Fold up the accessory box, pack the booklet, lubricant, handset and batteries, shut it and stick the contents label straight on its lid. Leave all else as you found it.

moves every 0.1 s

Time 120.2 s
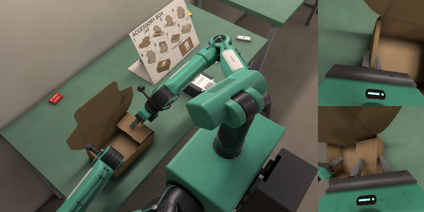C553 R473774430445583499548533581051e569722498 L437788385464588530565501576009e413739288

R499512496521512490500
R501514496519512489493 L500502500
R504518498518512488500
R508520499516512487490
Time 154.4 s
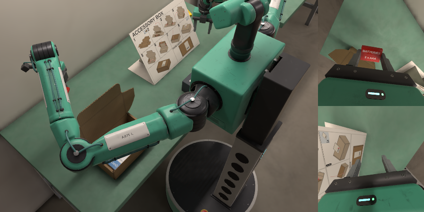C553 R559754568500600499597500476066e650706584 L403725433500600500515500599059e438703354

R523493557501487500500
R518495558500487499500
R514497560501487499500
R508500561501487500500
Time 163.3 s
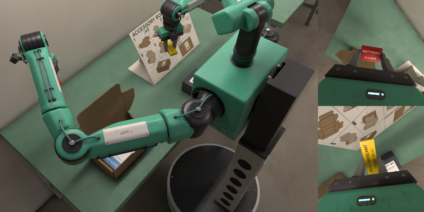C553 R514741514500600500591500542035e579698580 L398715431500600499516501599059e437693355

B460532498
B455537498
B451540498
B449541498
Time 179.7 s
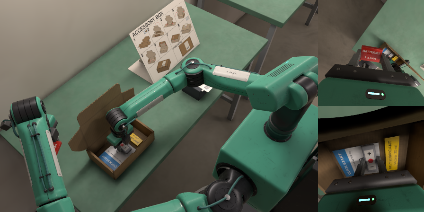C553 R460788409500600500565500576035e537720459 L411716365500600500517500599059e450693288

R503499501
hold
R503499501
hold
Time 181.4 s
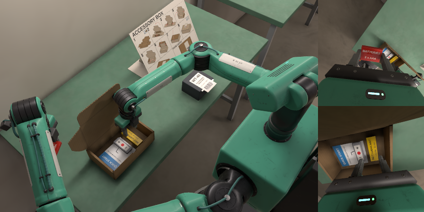C553 R469769418499600500565500576047e546710476 L411716365500600500517500599059e450693288

R543496547500500499503
R543496547
R543496546
R542496546
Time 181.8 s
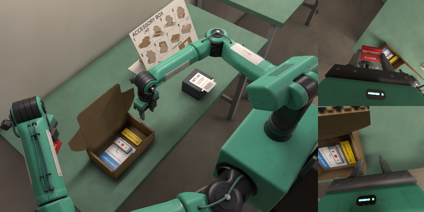C553 R489767441499600500565500576050e565709494 L411716365500600500517500599059e450693287

R543496547
R542496546
R539497542
R526498528
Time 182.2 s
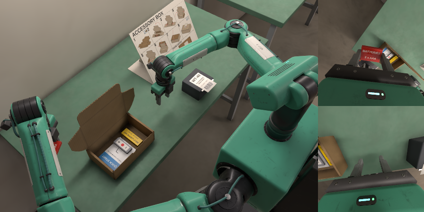C553 R506766460500600500565500576050e587708506 L411715365500600500517500599059e450693287

R512499512500500500500
hold
hold
hold
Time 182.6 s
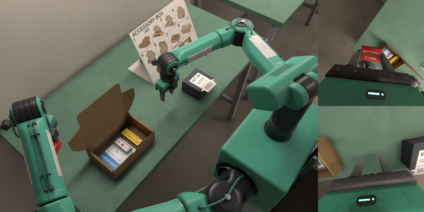C553 R509765463499600500565500576050e591708508 L411716365500600500517500599059e450693287

hold
hold
B496507493
B488520481
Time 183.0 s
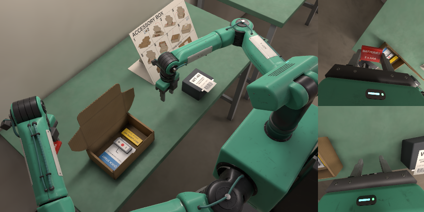C553 R510766463500600500566500575050e591708507 L411716366500600500518500598059e449693287

B481533468
B477541461
B476543460
B479537465
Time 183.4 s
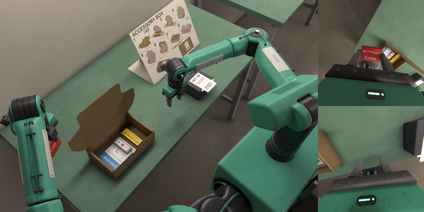C553 R518765452500600501573500568050e604708488 L410715366500600500528500596059e439693285

B485526475
B493511489
hold
hold
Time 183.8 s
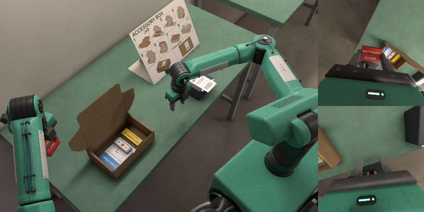C553 R521765448500600501576500565050e609708480 L409716368500600500532500595059e434693286

hold
hold
hold
R501499500
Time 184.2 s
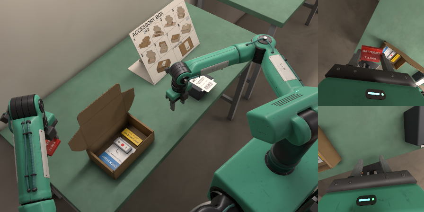C553 R521765449500600500576500565050e609708480 L409716368500600500532500595059e435693285

hold
hold
hold
L521515506500504500500
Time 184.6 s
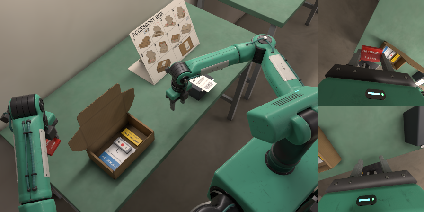C553 R521766449500600500576500565050e609708480 L409716368500600500533500595059e435693285

L541532513500508500500
L548539518500510500500
L547539521501510500500
L544541524501510500500e497512516
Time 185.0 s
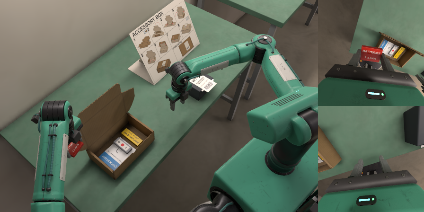C553 R521765449500600500576500565050e609708480 L427731375499600500545500589059e434699286

L540542527500510500500e497510521
L535543529500510499500
L532545531500510500500
L530546531501510500500
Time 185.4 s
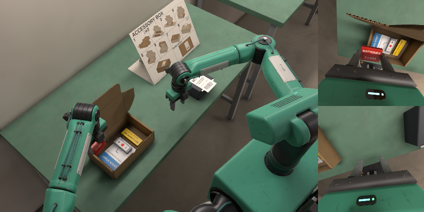C553 R521766449500600500576500565050e609709480 L440748386500600500556500583059e433705296

L528548528501509500500
L519549519501506500500
L509549509
L503547502e502517505
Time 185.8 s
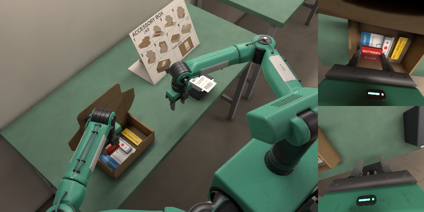C553 R521766449500600500576500565050e609709480 L450772396500600500565500576059e433714305

L501542499500500500500
L501531499
L501520500
L501508500
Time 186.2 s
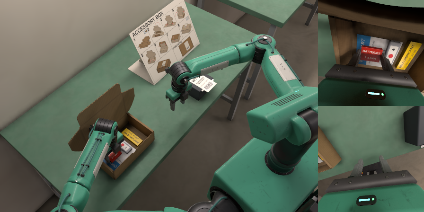C553 R521766449500600500576500565050e609708480 L450786396500600500565500576059e434719306

hold
hold
hold
hold
L500499500
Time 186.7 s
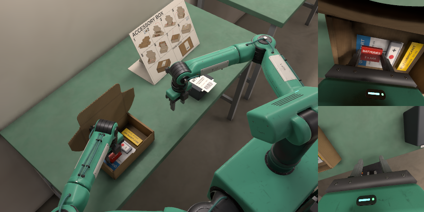C553 R521765449500600500576500565050e609708480 L450787396500600500565500576059e434720305

L500499500500500500512
L501499500
hold
hold
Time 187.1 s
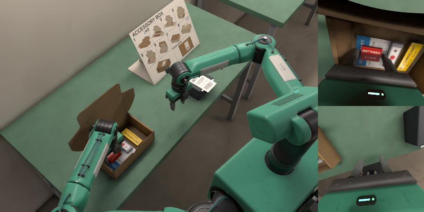C553 R521765449500600500576500565050e609708480 L450787396500600500565500576071e434720306

L501487499
L501466499
R501495499500503500500 L499451496502503501497
R502489499499507500500 L495448490504508501500e498479485
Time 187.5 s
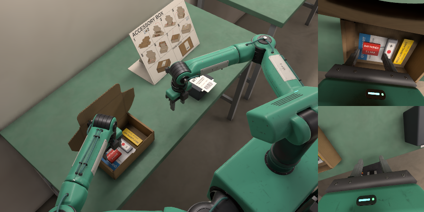C553 R521765449500600500577500563050e608708480 L450775396500600501566499575068e433715304

R501480499497514500500 L487451481507515501495e499480469
R501470498495522501500 L480455472511522501500e502484451
R501464497495526501500 L477457466514527502494e506487440
R501462497495527500500e501487500 L477457465515528502500
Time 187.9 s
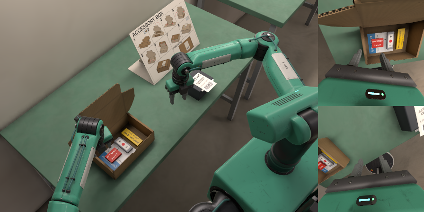C553 R521753449498600495592504538050e610704481 L442756385500599517586491551057e434707283

R500463499495527500500e501484500 L477457465515528502495e514494445
R498463500495528501500e502484500 L477458467515529502500e515497451
R489470500494527500500e494487498 L478466474514528502500
R474474501494525500500e480488495 L478473488513527502500
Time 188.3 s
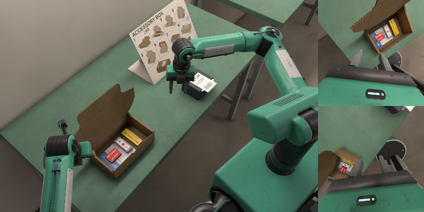C553 R519738448494599488600505497050e610697480 L432738372509593537599487508052e441705262

R459482503495525500504 L478485500513526502500
R447488504496524500500 L478494510513525502500
R441491504496523501500 L479497515513525502504
R439491504496523501500 L480498516513525502500
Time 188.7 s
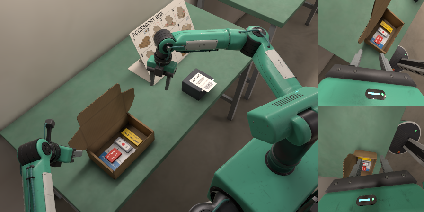C553 R500733450491598484594503466054e593694475 L423735373522586547596490473052e440707263

R442492504496523501504 L482499515512523502500
R445495504496522501500 L485501515512522502500
R458505502498516502496 L493507516509516502500
R477519497500507502500 L503516517504508501500e496505515
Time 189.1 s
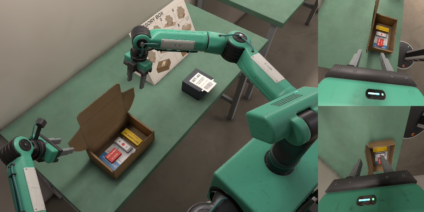C553 R473731452485597482576500435054e574693466 L415736381538577551580500440056e437710272

R492530495500502501496 L512521518501502501494
R497533495500500501500 L515523518
R497526496501500501475 L512520513500499500475
R499513497 L506510506
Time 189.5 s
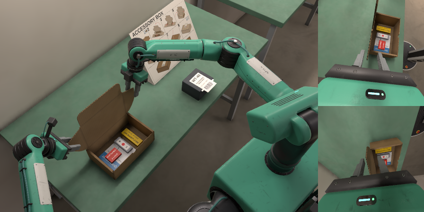C553 R471743450484597482575501434040e572699465 L419745388539577551579501439040e436712276

R501502498
hold
R502498500500500500475 L502498500500500500475
hold
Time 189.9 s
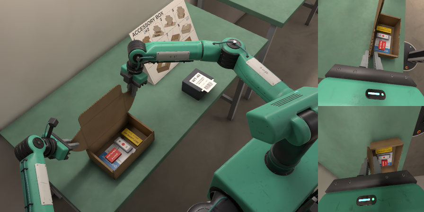C553 R470745449483597483575501434015e572700465 L419746388539576552579501439015e436713276

hold
hold
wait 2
R505499496500514501500 L506499497500488500500
R508500492500528501500 L509499495500474500500
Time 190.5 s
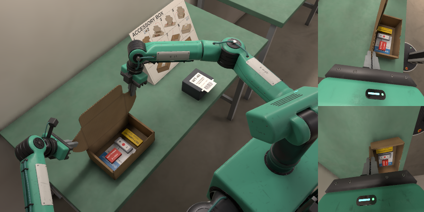C553 R470745449482597484570501428002e573699466 L420746388535576554583501445002e437712273

R509500489500534501500 L512499495500468500500
R507500489499534501500 L512499496500467500500
R505500489499534501500 L512500498499467500500
R504500488499535501500 L513500499500466500500
